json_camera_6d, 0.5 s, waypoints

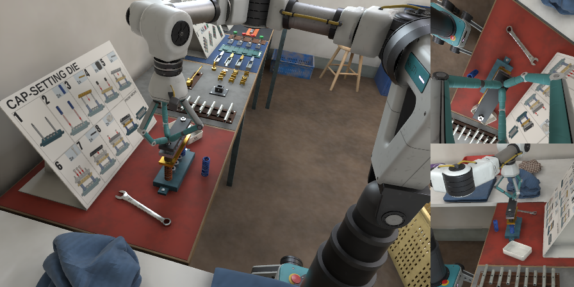R -118 9 754, -9 80 60, -96 -22 15, 7, tips 0 -8 166, 9 5 167, -9 5 167. Base. Camera 597, 9 -79 -60
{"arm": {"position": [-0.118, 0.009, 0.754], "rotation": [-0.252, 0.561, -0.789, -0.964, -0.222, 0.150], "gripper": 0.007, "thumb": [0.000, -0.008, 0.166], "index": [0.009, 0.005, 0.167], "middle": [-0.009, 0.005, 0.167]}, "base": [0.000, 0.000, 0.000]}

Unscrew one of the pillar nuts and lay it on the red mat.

{"arm": {"position": [-0.117, -0.003, 0.746], "rotation": [-0.168, 0.577, -0.799, -0.982, -0.173, 0.082], "gripper": 0.000, "thumb": [0.000, -0.005, 0.164], "index": [0.004, 0.004, 0.165], "middle": [-0.005, 0.002, 0.165]}, "base": [0.000, 0.000, 0.000]}
